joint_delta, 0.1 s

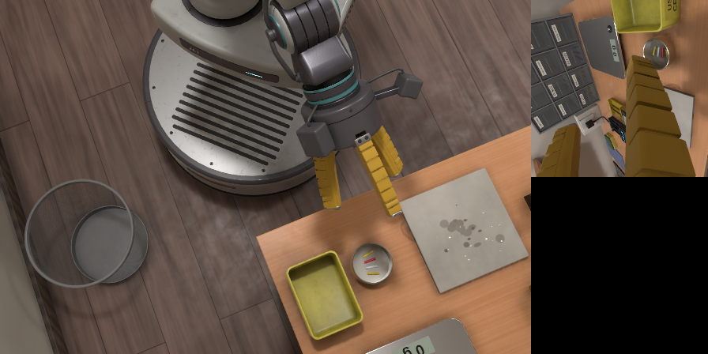R joints -51 7 142 -22 90, 334 344 921, 51 63 -59, -37 -46 -81, 81. Torso joints 343. Camera 507 281 1656, -19 -10 -98, -39 92 -2

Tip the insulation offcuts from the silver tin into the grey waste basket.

R499490494517501499 T475
